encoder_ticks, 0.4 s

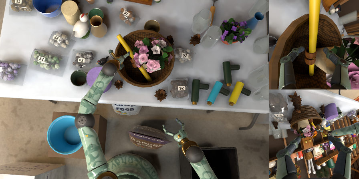R joints 110 15 -93 94 104 -30 -81, 426 174 260, 16 85 -50, -94 28 18, 54, tips 0 -32 97, 0 32 97. L joints 81 75 -70 57 -96 43 -33, 502 568 149, 70 23 -68, 71 -33 62, 37, tips 0 24 97, 0 -24 97. Torso joints 265. Camera 259 225 1389, 13 14 -98, 75 -66 0
3300,2224,993,3115,3234,1711,1126,54,0,-32,97,0,32,97,2968,2897,1254,2696,960,2537,1673,37,0,24,97,0,-24,97,265

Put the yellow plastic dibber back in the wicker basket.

3300,2224,993,3114,3234,1710,1125,54,0,-33,97,0,32,97,3022,3020,1291,2864,931,2648,1731,36,0,24,97,0,-24,97,265
